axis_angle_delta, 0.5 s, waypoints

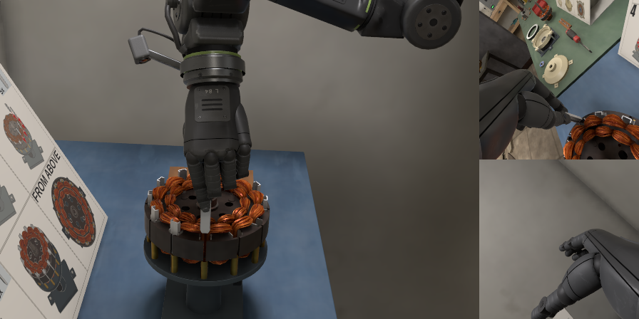R 587 -84 390, 58 81 12, 81 -58 5, 81, tips 13 -10 103, 18 89 104, 3 90 105, -11 90 102, -24 88 86. L 419 288 207, -8 -8 -99, 11 -99 7, 0, tips 12 -34 105, 14 -45 106, 6 -37 56, -8 -34 50, -18 -34 45. Base. Camera 363 899 572, 3 -89 -46, -100 -7 6

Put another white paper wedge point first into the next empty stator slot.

right position: 0.0 -0.1 0.0
left position: 0.0 -0.5 -0.5; rotation: 0.89 0.09 0.44 4.0; thumb: 0.1 -0.9 -0.3; index: 0.1 0.8 -0.2; middle: 0.0 0.0 0.1; ring: 0.0 0.0 0.0; little: 0.0 0.0 0.0
base: 0.0 0.0 0.0
